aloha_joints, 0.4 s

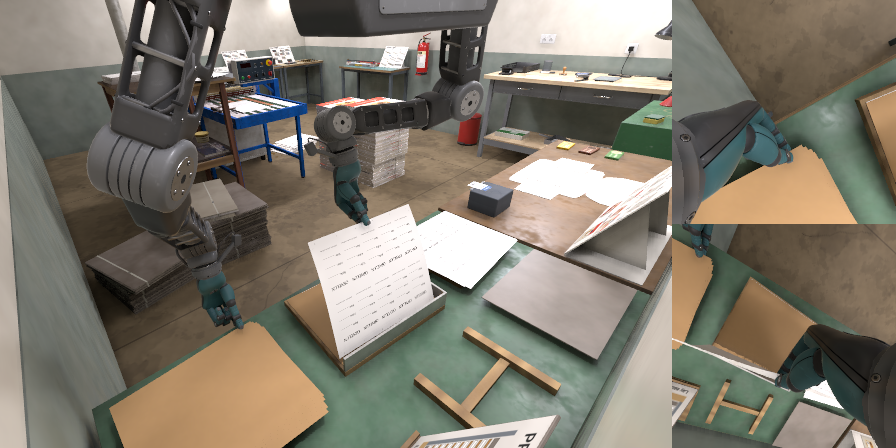R joints 5 20 -78 111 27 -99 89, 40 26 1073, -83 4 -56, 55 -13 -82, 0, tips 15 39 125, 17 51 126, 6 44 66, -10 42 59. L joints -5 33 -39 69 37 -65 26, 163 316 857, -83 -5 -56, -56 -11 82, 0, tips 15 -40 125, 17 -54 126, 6 -44 74, -10 -40 66. Torso joints 723. Base. Camera -438 484 1465, 67 -53 -51, -64 -77 -4
[-0.087, 0.581, -0.679, 1.205, 0.646, -1.138, 0.458, 0.00, 0.015, -0.040, 0.125, 0.017, -0.054, 0.126, 0.006, -0.044, 0.074, -0.010, -0.040, 0.066, 0.084, 0.342, -1.368, 1.943, 0.472, -1.726, 1.546, 0.00, 0.015, 0.039, 0.125, 0.017, 0.051, 0.126, 0.006, 0.044, 0.066, -0.010, 0.042, 0.059, 0.723, 0.000, 0.000, 0.000]

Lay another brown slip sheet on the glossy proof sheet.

[-0.122, 0.629, -0.664, 1.312, 0.652, -1.182, 0.493, 0.00, 0.016, -0.049, 0.122, 0.018, -0.046, 0.123, 0.006, -0.044, 0.071, -0.010, -0.040, 0.064, 0.179, 0.278, -1.307, 1.676, 0.552, -1.600, 1.395, 0.00, 0.016, 0.047, 0.123, 0.018, 0.044, 0.123, 0.006, 0.044, 0.067, -0.010, 0.042, 0.059, 0.723, 0.000, 0.000, 0.000]
